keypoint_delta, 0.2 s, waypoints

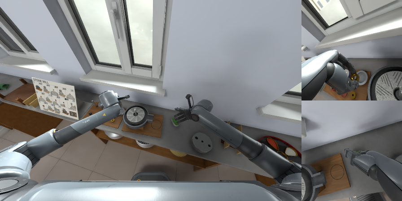R 156 601 349, -81 57 -10, 47 75 48, 9, tips 71 87 86, 30 110 119, 6 116 126, -18 109 121. L -221 560 435, 8 99 6, 45 2 -89, 9, tips 16 -28 123, 25 -62 125, 6 -45 64, -14 -43 56. Base. Head 0 50. Camera 781, 0 77 64, 100 0 0

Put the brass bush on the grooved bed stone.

R500500499t500500500i500500500r500500500 L548490491498500505511500491t502490498i499509497m500500500r500500500 B500500500 E501500
